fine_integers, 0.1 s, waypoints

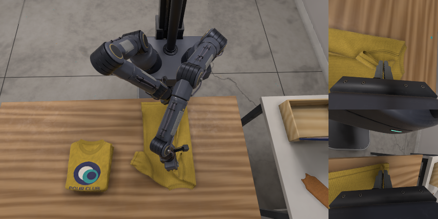R 291 29 844, -7 56 -82, -11 82 57, 3. L 638 -21 865, 23 37 -90, 97 -1 24, 3. Base. Camera 750 -150 1892, -36 8 -93, 7 100 6
29086,2893,84423,2021,-29569,-9217,317,63819,-2068,86483,-20557,-21441,-6688,311,0,0,0

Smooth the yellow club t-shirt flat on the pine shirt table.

29052,3860,84280,2003,-29553,-9248,75,63828,-412,86124,-20652,-21471,-6601,64,8,-2,-5
